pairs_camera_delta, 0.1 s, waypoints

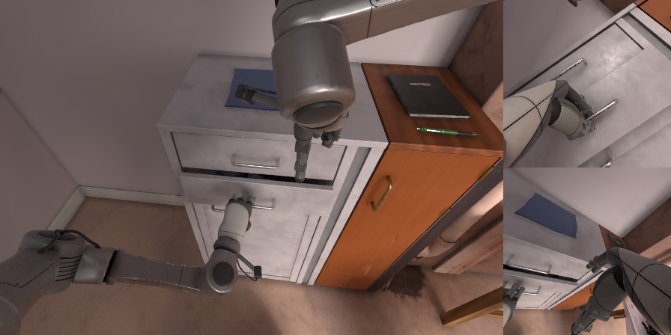R 109 -28 482, 3 67 74, 51 -65 57, 104, tips 9 -10 133, 25 112 135, 7 113 136, -11 44 71. L -7 109 750, 19 -18 97, -13 97 21, 0, tips 17 -42 134, 25 -57 133, 6 -55 132, -11 -47 60. Camera 685, 0 -68 -74

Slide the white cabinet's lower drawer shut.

R: position x=+0 y=+0 z=-1 rotation rx=+0.0 ry=+0.0 rz=+0.1 thumb thumb_x=+0 thumb_y=+0 thumb_z=+0 index index_x=+0 index_y=-1 index_z=+0 middle middle_x=+0 middle_y=+0 middle_z=+0 ring ring_x=+0 ring_y=+0 ring_z=-1 | L: position x=+3 y=-17 z=+11 rotation rx=-0.1 ry=+0.3 rz=+0.4 thumb thumb_x=+1 thumb_y=-16 thumb_z=-6 index index_x=+0 index_y=+2 index_z=-1 middle middle_x=+0 middle_y=+0 middle_z=-1 ring ring_x=+0 ring_y=+1 ring_z=+0
